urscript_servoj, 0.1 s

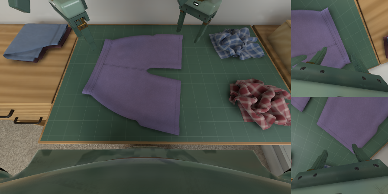R joints 122 29 -105 80 -108 103 -117, 614 -169 883, -1 0 -100, 72 69 0, 78. L joints 118 44 -88 104 141 -120 56, 530 201 924, 0 0 -100, 72 70 0, 78. Torso joints 167. Base. Head 0 66. Camera 208 0 1174, 41 0 -91, 0 -100 0
servoj([2.1323, 0.5035, -1.8268, 1.3995, -1.8808, 1.7982, -2.0406]) # right
rq_move(74) # right
servoj([2.0669, 0.7642, -1.5380, 1.8196, 2.4618, -2.0959, 0.9842]) # left
rq_move(74) # left
set_torso([0.167])
set_base([0.000, 0.000, 0.0000])
set_head([0.0017, 1.1507])

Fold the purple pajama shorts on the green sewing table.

servoj([2.1053, 0.4673, -1.8209, 1.3214, -1.8910, 1.7928, -1.9216]) # right
rq_move(86) # right
servoj([1.9930, 0.7223, -1.4935, 1.7382, 2.4076, -2.1135, 0.7961]) # left
rq_move(86) # left
set_head([0.0017, 1.1490])
